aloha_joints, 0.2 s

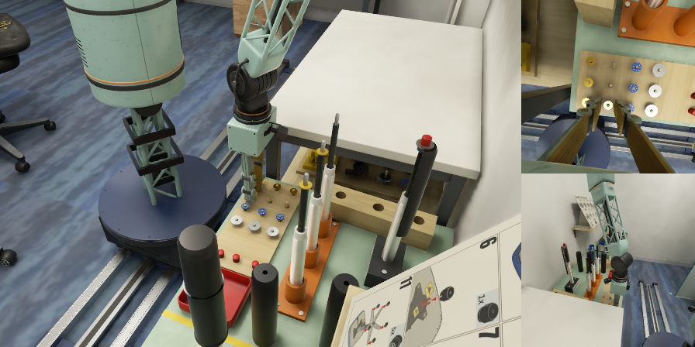R joints 75 74 130 0 -24 -23, 158 -471 42, 0 0 -100, -78 -62 0, 32. Torso joints 218. Base. Camera -213 -1197 799, 36 67 -65, 88 -48 0
[1.305, 1.297, 2.261, -0.001, -0.414, -0.402, 0.18, 0.218, 0.000, 0.000, 0.000]

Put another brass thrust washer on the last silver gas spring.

[1.305, 1.297, 2.261, -0.001, -0.414, -0.402, 0.08, 0.218, 0.000, 0.000, 0.000]
